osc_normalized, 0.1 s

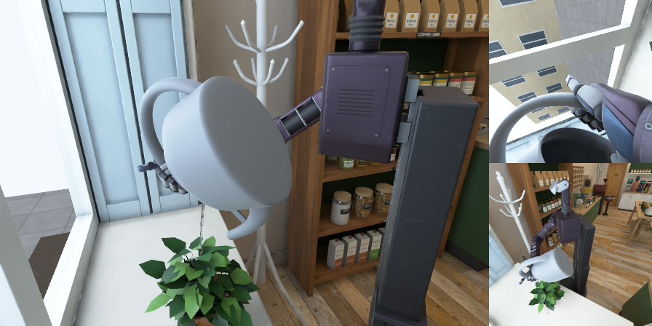R 340 329 461, -28 70 66, 42 71 -57, 0, tips 55 80 67, 17 31 57, 5 33 54, -8 32 50, -18 32 50. Camera -22 705 657, 43 -82 -37, -89 -45 -2

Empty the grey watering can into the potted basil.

[0.005, -0.001, -0.007, 0.006, 0.017, -0.007, 1.00, 0.000, 0.000, 0.000, 0.000, 0.000, 0.000, -0.003, -0.006, 0.007, 0.000, 0.000, 0.000, 0.000, 0.000, 0.000]
